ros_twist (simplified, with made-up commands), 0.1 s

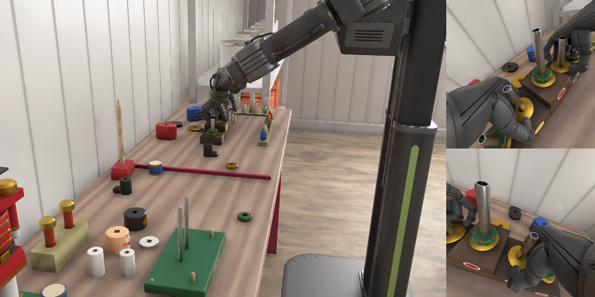R 499 -302 55, -3 36 -93, 98 -17 -10, 27, tips 13 12 91, 13 66 91, 5 38 55, -9 35 48, -18 35 44. L 500 -175 55, -22 -27 -94, -93 35 12, 27, tips 14 -12 91, 13 -65 91, 6 -37 54, -9 -36 48, -18 -34 44. Base. Camera 196 1318 507, 17 -92 -34, -98 -19 1

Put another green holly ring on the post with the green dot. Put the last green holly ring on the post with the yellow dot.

right_twist: {linear: {x: -0.006, y: 0.007, z: 0.172}, angular: {x: 0.00, y: 0.00, z: 0.00}}
right_gripper: {position: 0.033}
right_thumb: {thumb_x: -0.001, thumb_y: -0.020, thumb_z: 0.011}
right_index: {index_x: 0.000, index_y: 0.019, index_z: 0.020}
right_middle: {middle_x: 0.000, middle_y: -0.010, middle_z: 0.030}
right_ring: {ring_x: 0.000, ring_y: 0.000, ring_z: 0.000}
right_little: {little_x: 0.000, little_y: -0.010, little_z: 0.020}
left_twist: {linear: {x: -0.008, y: 0.076, z: 0.077}, angular: {x: 0.01, y: 0.01, z: 0.09}}
left_gripper: {position: 0.035}
left_thumb: {thumb_x: 0.005, thumb_y: 0.029, thumb_z: 0.030}
left_index: {index_x: 0.000, index_y: -0.039, index_z: 0.040}
left_middle: {middle_x: 0.000, middle_y: 0.000, middle_z: 0.030}
left_ring: {ring_x: 0.000, ring_y: 0.000, ring_z: 0.020}
left_little: {little_x: 0.000, little_y: 0.000, little_z: 0.000}
cmd_vel: {linear: {x: 0.000, y: 0.000}, angular: {z: 0.00}}
